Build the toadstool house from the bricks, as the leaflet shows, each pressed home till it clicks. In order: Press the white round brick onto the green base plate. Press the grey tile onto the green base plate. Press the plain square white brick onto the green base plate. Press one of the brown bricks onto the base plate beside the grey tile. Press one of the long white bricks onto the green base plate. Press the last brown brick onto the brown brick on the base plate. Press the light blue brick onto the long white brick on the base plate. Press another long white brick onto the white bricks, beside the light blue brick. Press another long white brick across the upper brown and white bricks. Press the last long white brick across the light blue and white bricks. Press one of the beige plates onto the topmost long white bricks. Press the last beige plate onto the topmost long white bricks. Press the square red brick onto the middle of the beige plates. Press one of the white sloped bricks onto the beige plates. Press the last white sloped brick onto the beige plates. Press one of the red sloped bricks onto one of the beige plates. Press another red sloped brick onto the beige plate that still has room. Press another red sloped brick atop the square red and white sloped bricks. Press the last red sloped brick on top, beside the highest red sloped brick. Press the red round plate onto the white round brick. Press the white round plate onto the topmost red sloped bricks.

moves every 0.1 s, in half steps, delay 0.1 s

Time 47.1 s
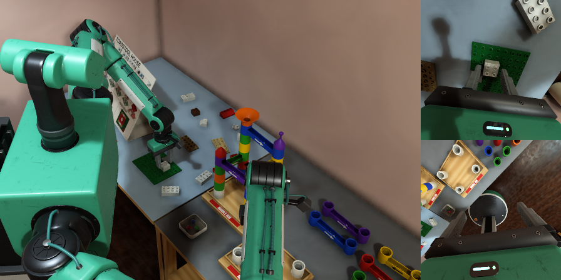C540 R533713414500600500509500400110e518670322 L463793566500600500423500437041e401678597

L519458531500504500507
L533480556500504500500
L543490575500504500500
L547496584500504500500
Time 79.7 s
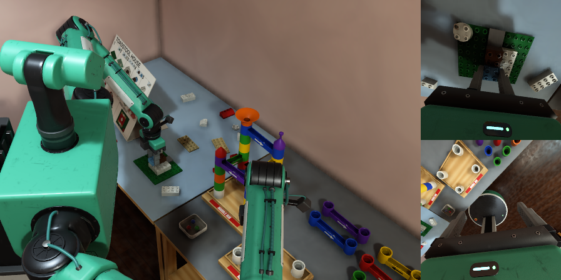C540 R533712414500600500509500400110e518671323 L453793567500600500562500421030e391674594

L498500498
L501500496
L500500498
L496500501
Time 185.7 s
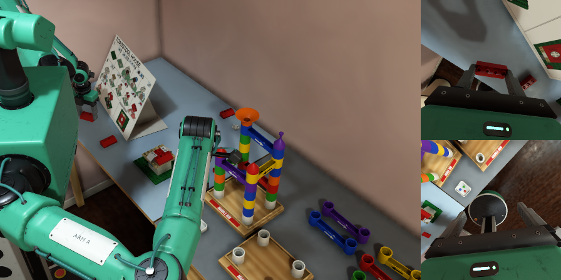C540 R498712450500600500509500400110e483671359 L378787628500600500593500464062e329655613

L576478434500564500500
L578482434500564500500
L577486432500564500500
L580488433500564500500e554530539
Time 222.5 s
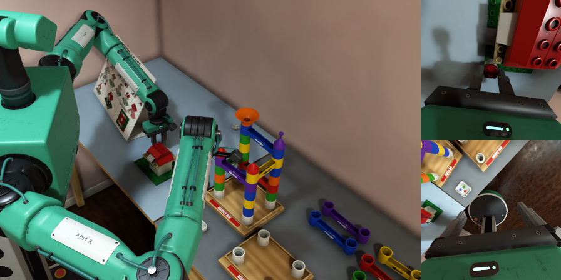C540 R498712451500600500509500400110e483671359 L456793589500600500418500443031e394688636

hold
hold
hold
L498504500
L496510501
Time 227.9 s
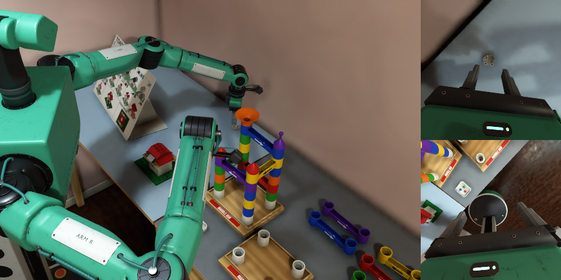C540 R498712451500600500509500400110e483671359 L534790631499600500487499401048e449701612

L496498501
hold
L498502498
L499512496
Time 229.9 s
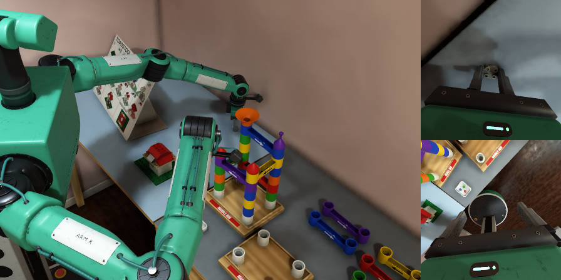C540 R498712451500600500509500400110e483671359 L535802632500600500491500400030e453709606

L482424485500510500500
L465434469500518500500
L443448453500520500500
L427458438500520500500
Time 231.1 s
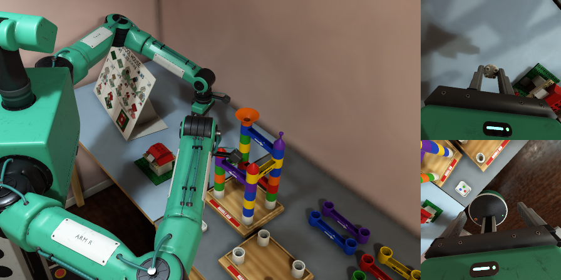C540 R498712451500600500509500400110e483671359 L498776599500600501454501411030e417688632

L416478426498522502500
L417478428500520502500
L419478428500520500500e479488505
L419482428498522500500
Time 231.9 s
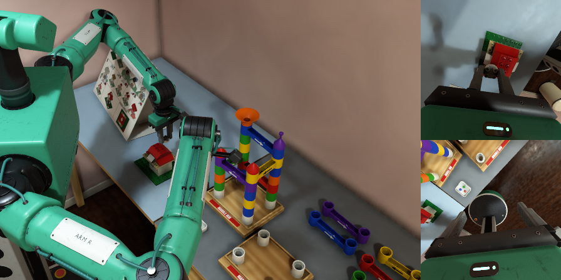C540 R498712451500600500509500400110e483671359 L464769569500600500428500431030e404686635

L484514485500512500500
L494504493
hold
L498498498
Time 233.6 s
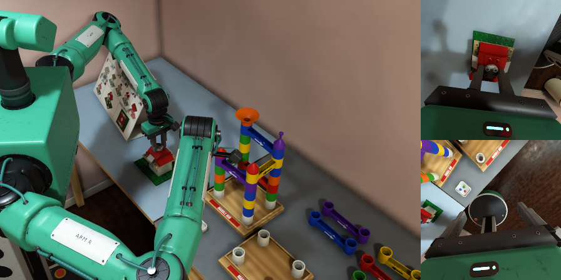C540 R498712451500600500509500400110e483671359 L460774565500600500423500436030e406688634

hold
L498506498
L498520498
L498534498
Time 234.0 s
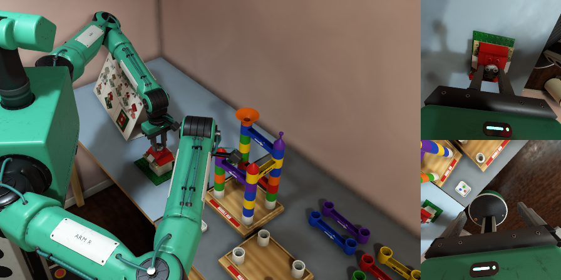C540 R498712450500600500509500400110e483671359 L460774565500600500423500436030e406688634

L498532498
hold
hold
hold
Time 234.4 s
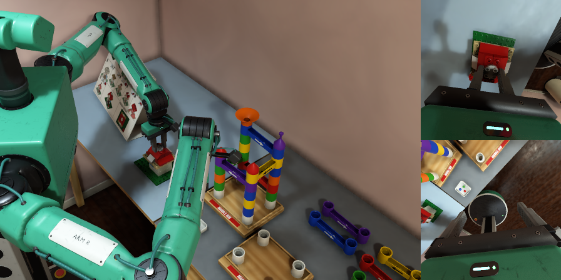C540 R498712450500600500509500400110e483671360 L460775565501600501423501436030e407688634

L496516499
L496502499
L496498499
L498498498498500500511
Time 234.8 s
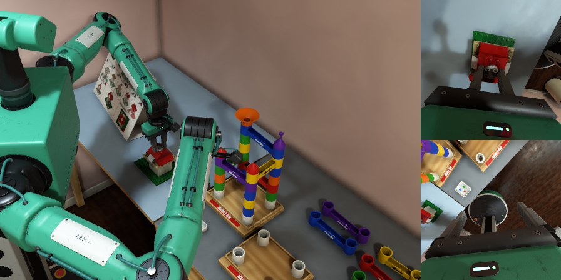C540 R499713451500600500509500400110e483671359 L460775565500600500423500436030e406688634

hold
L498498498500500500500
hold
hold
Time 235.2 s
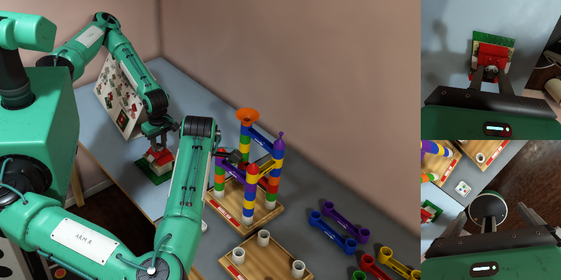C540 R498712451500600500509500400110e483671359 L460775565500600500423500436030e406688634

hold
L498492498
L498468498
L498444498
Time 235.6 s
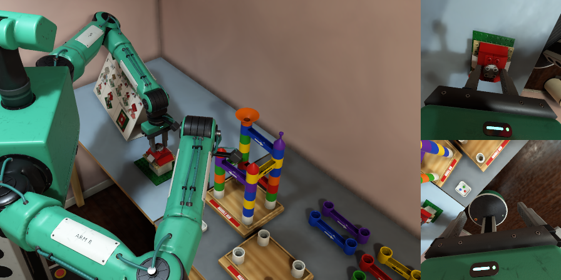C540 R498712451500600500509500400110e483671359 L459774565500600500423500436041e406688634

L497440503
L494446510500500500540
L489448525500500500540
L482446541500500500540
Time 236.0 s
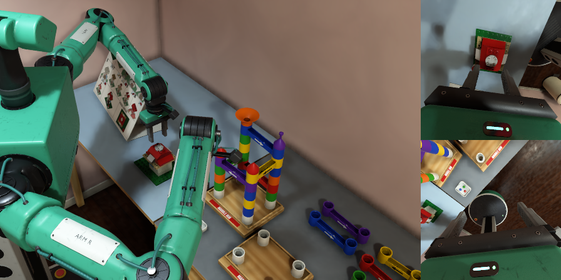C540 R498712451500600500509500400110e483671359 L459761567500600500423500436058e401685635

L478446550500500500540
L476448550500500500525
L479458544
L485468534
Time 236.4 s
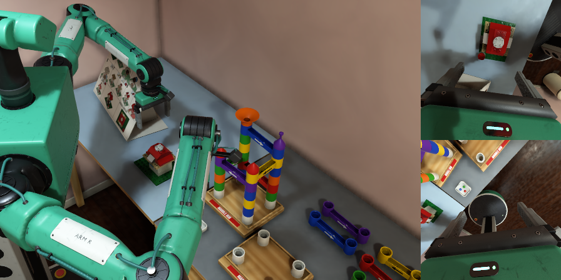C540 R498712451500600500509500400110e483671359 L454750578500600499423500436110e385681636

L492482518
hold
hold
hold
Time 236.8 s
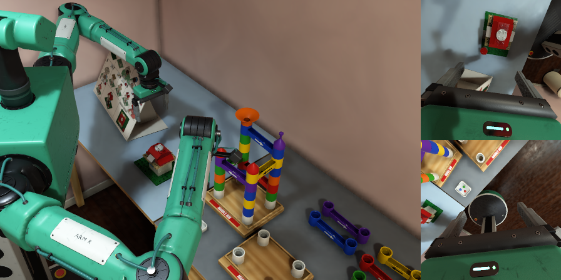C540 R498712451500600500509500400110e483671359 L453747582500600500423500436110e378680636

L498498498
hold
hold
hold
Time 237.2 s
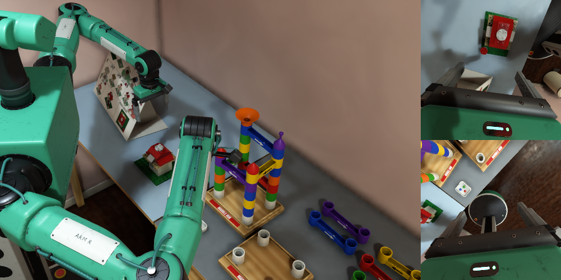C540 R498712451500600500509500400110e483671359 L453747582500600500423500436110e378680636

hold
hold
hold
hold
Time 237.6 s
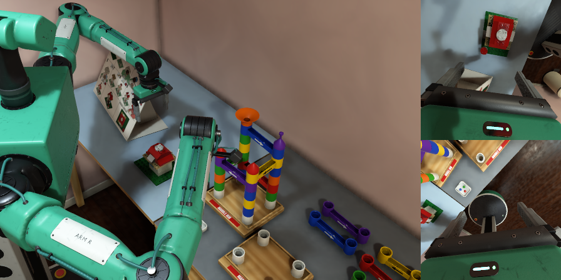C540 R498712451500600500509500400110e483671359 L453747582500600500423500436110e378680636

done
